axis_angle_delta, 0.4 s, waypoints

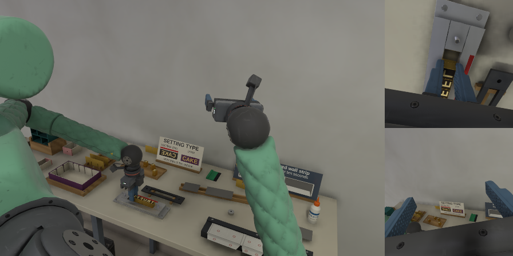R 618 -66 592, 64 77 -7, 76 -64 -5, 110. L 555 356 35, 0 0 -100, 92 39 0, 17. Camera 24 -533 859, 63 65 -43, 73 -68 4

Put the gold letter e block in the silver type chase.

right position: 0.0 0.0 0.0; rotation: 0.72 -0.70 0.02 0.1
left position: 0.1 0.0 0.5; gripper: 3.2
